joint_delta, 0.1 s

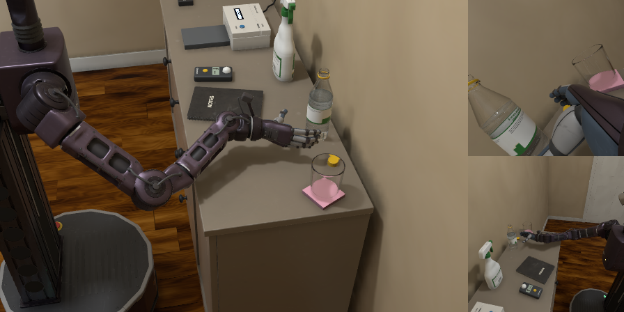R joints 49 31 -49 89 -15 -53 151, 700 -147 84, 85 49 -17, 50 -87 0, 81, tips 13 -21 97, 18 100 98, 3 100 99, -11 101 96, -23 96 79. Torso joints 521. Camera 312 -1272 1033, 13 73 -67, 98 -18 0

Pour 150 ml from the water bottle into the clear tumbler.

R519468498448493519497500t499500501m500500500l500501499
